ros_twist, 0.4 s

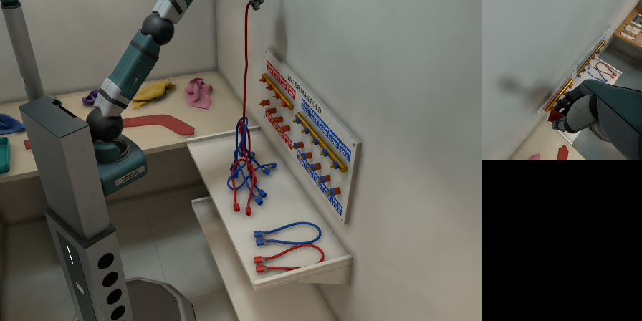R 681 -67 1463, 56 50 -67, -11 -75 -65, 15, tips 10 32 126, 22 62 127, 2 62 127. Base. Camera -600 -1247 2046, 58 56 -59, 70 -72 0

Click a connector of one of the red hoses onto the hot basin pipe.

twist: {linear: {x: 0.000, y: 0.000, z: 0.000}, angular: {x: 0.00, y: 0.00, z: 0.00}}
gripper: {position: 0.000}
thumb: {thumb_x: 0.000, thumb_y: 0.000, thumb_z: 0.000}
index: {index_x: 0.000, index_y: 0.000, index_z: 0.000}
middle: {middle_x: 0.000, middle_y: 0.000, middle_z: 0.000}
cmd_vel: {linear: {x: 0.000, y: 0.000}, angular: {z: 0.000}}
